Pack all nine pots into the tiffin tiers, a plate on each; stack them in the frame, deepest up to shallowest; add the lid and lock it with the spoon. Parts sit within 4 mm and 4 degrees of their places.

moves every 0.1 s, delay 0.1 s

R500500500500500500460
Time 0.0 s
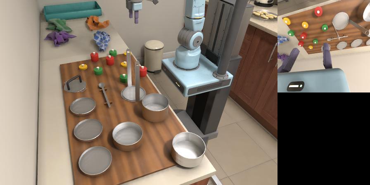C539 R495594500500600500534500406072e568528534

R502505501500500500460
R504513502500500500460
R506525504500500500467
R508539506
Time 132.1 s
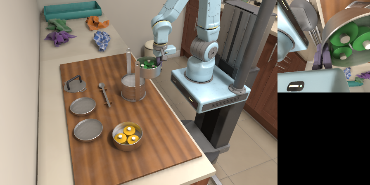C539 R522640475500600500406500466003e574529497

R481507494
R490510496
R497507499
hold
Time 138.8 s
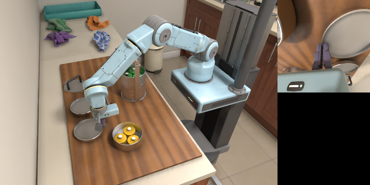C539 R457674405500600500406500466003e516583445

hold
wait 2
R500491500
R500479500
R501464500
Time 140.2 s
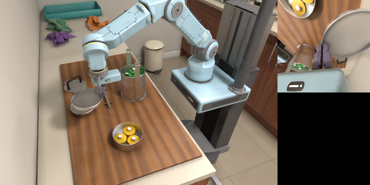C539 R462632411500600500406500466003e528560456

R528470532
R532479537
R534486539
R535489540
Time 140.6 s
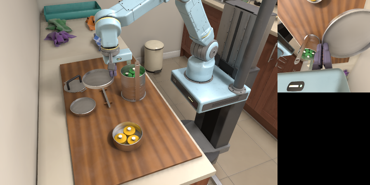C539 R476618427500600500406500466003e544542470

R535489540
R535489540
R534489540
R535489541
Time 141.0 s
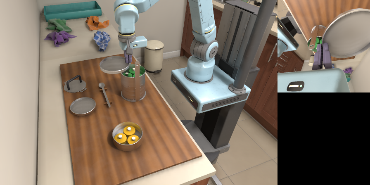C539 R490613444500600500406500466003e560533484

R535490541
R535492541
R535495540
R532504536
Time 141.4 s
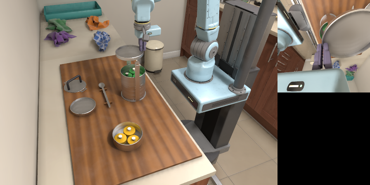C539 R503609460499600500406500466003e572529495

R526514530
R515526518
R507536509
R502542503
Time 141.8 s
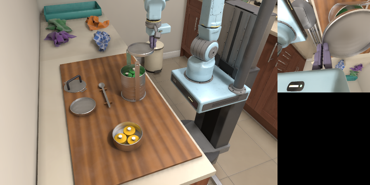C539 R514615473500600500406500466003e582528503

R501542501
R500532500
R500521500
R500510500
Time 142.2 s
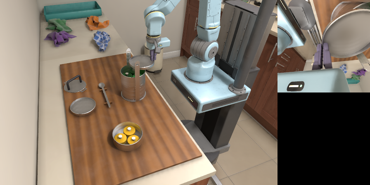C539 R515632474500600501406500466003e574529497

hold
hold
R495501498
R488502495500500501500
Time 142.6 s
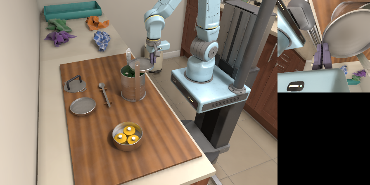C539 R515634474500600500406500466003e572529496

R483502493
R482502493
R483503494499500501500
R486503496
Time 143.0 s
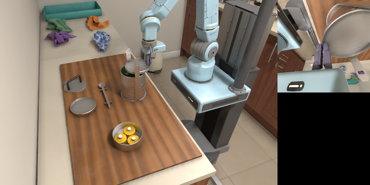C539 R509635471499600501406500466003e567530493

R492503497
R496505499
R498506500
R499506500
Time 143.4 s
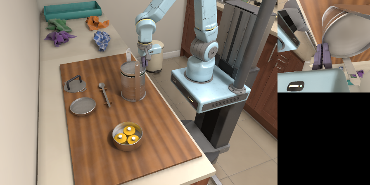C539 R505637470499600500406499466003e563531490

hold
hold
hold
R500500500500500500510
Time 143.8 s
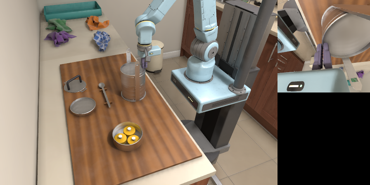C539 R504639470499600500406499466003e561532490

R500500500500500500507
hold
hold
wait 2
R499492500
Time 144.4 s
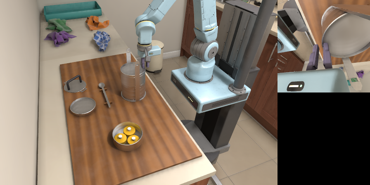C539 R504639470499600500406499466013e561532490

R499484498
R504482494
R511486487501500500503
R521496476
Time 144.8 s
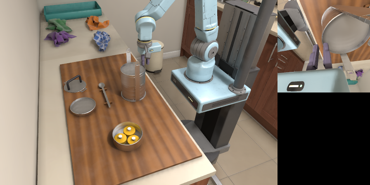C539 R505633468498600500406498466013e565531491

R527508466500500500500
R524516458
R516520454
R505522451
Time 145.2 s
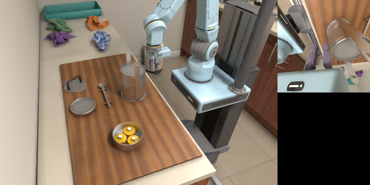C539 R515635455498600500406499466016e567531488

R497522450
R490520450
R486519451
R482520452499500499500
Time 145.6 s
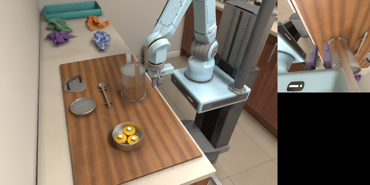C539 R515645433499600500406499466016e558536473

R479520452
R479519453
R479519453
R480518455
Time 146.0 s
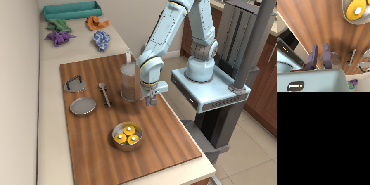C539 R507653413500600500406500466016e549547457

R482516459
R486512470
R490508481
R495503492
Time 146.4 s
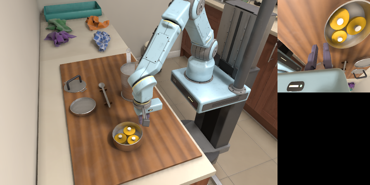C539 R500660395500600500406500466016e542558444

hold
hold
hold
R500507500
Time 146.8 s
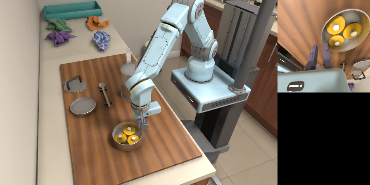C539 R499661393499600500406499466016e542560443

R501515500
R502521500
R502522501
R501519501
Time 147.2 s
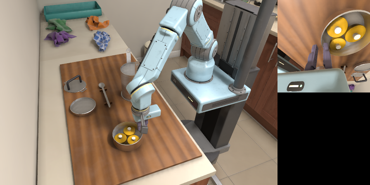C539 R500666393499600500406499466016e540562441

R501513501
hold
R500501500
R500500500500500500484
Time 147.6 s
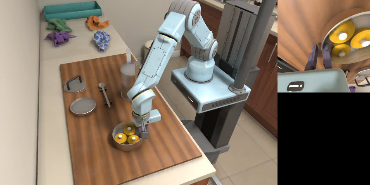C539 R500672394499600500406499466016e539565439

R500500500
hold
hold
hold
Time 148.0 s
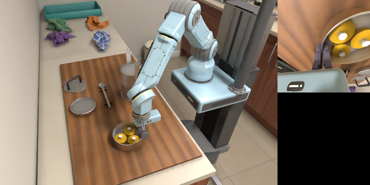C539 R500672394500600500406499466003e539565439

hold
R500491500
R500481500
R500465501
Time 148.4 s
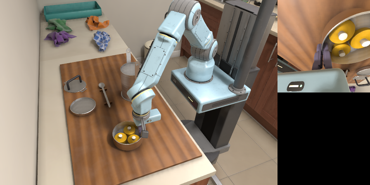C539 R500670394500600500406500466003e539565439

R500454502
R500447505e512476522
R501447508
R502447512
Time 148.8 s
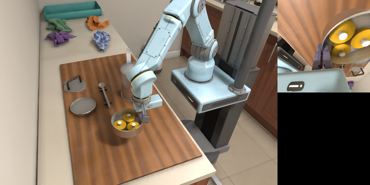C539 R500651395500600500406500466003e544556446

R504449515
R505452522
R505456528
R507461535
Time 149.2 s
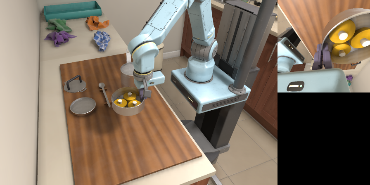C539 R502629403500600500406500466003e551546458

R508469541
R509475545
R510479547
R510481549
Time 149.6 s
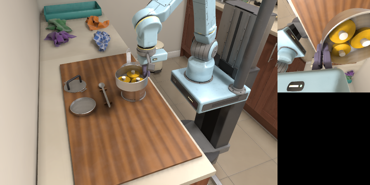C539 R505616421500600500406499466003e559537472

R509481550
R509482549
R510482549
R510482550
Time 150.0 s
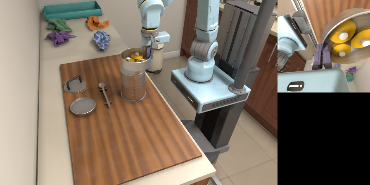C539 R509608442500600500406500466003e569531488

R510483549500500500500
R510488549
R510494547
R507504538
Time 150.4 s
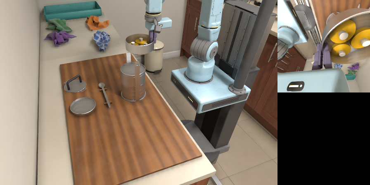C539 R513602464500600499406500466003e581528501

R505516526
R502531514
R501541505
R500545501
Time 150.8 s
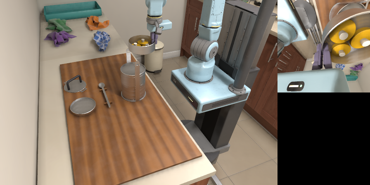C539 R515612474500600500406500466003e584528505

R500543500
R500531500
R500519500
R500508500
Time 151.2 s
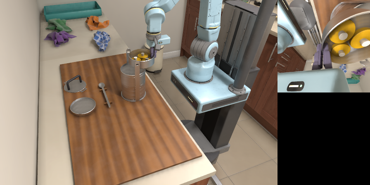C539 R515628474500600500406500466003e577529499

R500502500
hold
hold
R494500498
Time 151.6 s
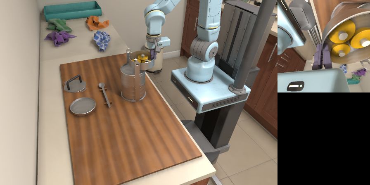C539 R515630474500600500406500466003e575529498

R488501496
R483502494
R482502494499500501500
R483502494
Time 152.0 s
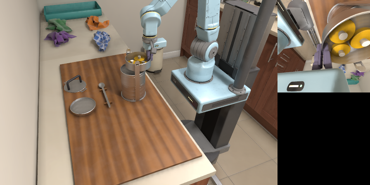C539 R510630472500600500406500466003e571529495

R486502496500500501500
R491502497
R496504498
R498505499
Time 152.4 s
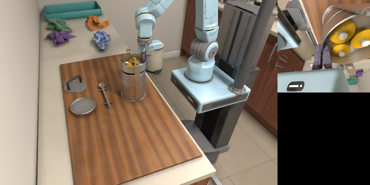C539 R505632470500600500406500466003e566531492

R499505500
R500503500
hold
hold
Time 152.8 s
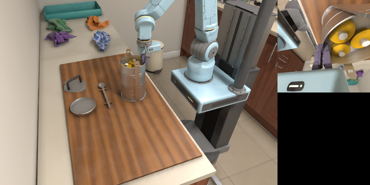C539 R504634470500600500406499466003e565531491

hold
R500500500500500500510
R500500500500500500507
hold
hold
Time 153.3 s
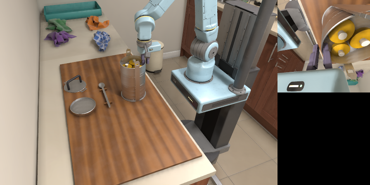C539 R504634470500600500406500466013e564531491

hold
hold
R499492500
R498483500
R498477499
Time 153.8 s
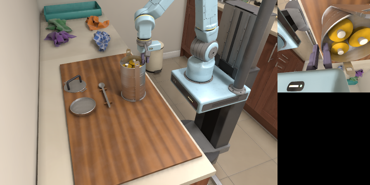C539 R504632470500600500406500466013e565531491

R495476497500500500503
R481480492
R467487486
R456496481
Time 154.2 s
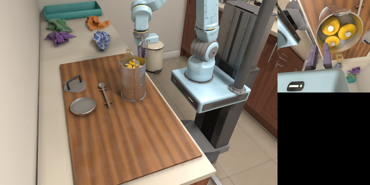C539 R498622467499600500406499466016e567530492

R451501479
R448505478
R449507478
R450507479
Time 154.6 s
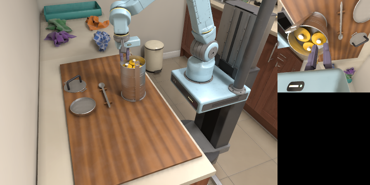C539 R477623458500600500406500466016e551537482

R450509479
R452517480
R456525481
R463535484
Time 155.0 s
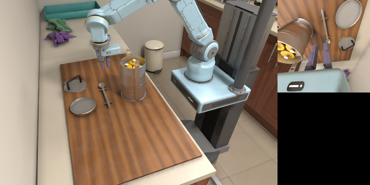C539 R457629448500600500406500466016e532549473

R470544487500500501500
R479551491
R486553494
R491552496
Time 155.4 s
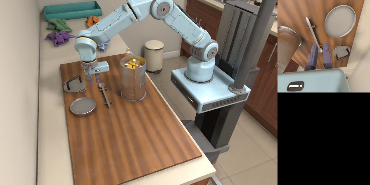C539 R445648443500600500406500466016e518563466

R495547498
R498535499
R499522500
R500511500
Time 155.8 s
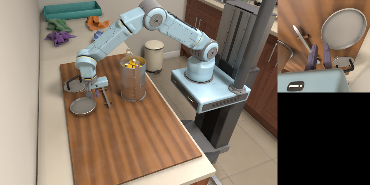C539 R443666442499600500406499466016e511573463

hold
hold
hold
R501507500
R502515501
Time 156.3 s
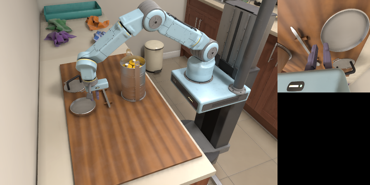C539 R443668442499600500406499466016e511574462

R502517501
R502512501
R501506500
hold
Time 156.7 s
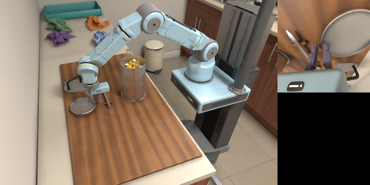C539 R444673443499600500406499466016e509576462

hold
R500500500500500500484
hold
hold
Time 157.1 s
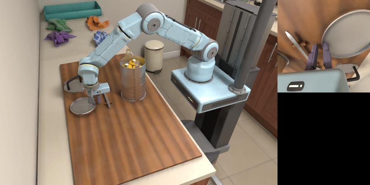C539 R444674443499600500406499466012e509577462

hold
hold
hold
R500491500
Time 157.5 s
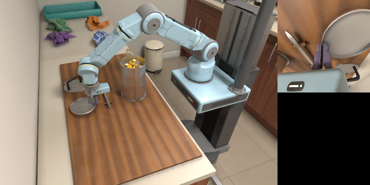C539 R444674443499600500406499466003e509577462

R501481500
R502466501
R503455501
R507449503
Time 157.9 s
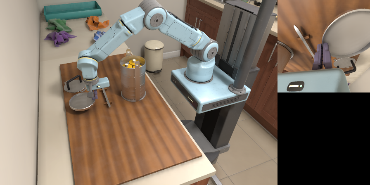C539 R444664443499600500406499466003e512572463

R511449504
R516450507
R521453509
R528457511
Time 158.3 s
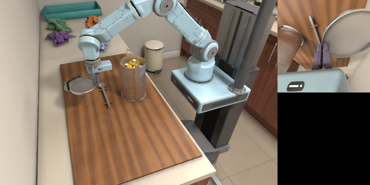C539 R450642445499600500406499466003e521560466

R533463513
R538469516
R542475518
R545478519
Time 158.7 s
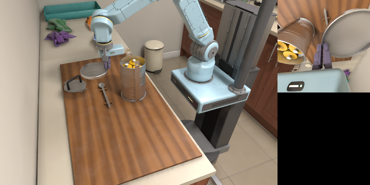C539 R465627452499600500406499466003e536546473

R546479519
R546479519
R545479518
R545480519
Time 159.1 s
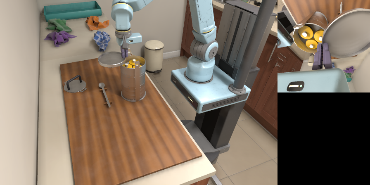C539 R484617460499600500406499466003e554535483

R545481519
R546483519
R546487518
R540497516
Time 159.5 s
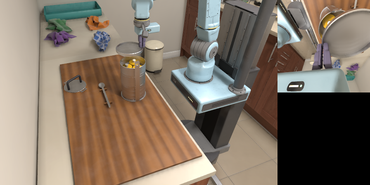C539 R504609469499600500406499466003e573529496

R530509512
R517521507
R508528503
R502527501
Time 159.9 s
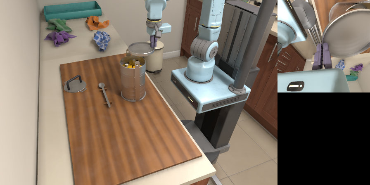C539 R515615473499600500406499466003e583528504

R500519500
R500509500
hold
hold
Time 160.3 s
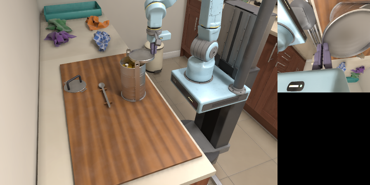C539 R515622473499600500406499466003e580528502

hold
R494501498
R488502496
R483503494500501501500
R482502494
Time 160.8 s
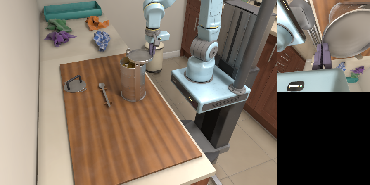C539 R513622473499600500406500466003e577529500

R484502495
R486503496
R491504497
R495505498
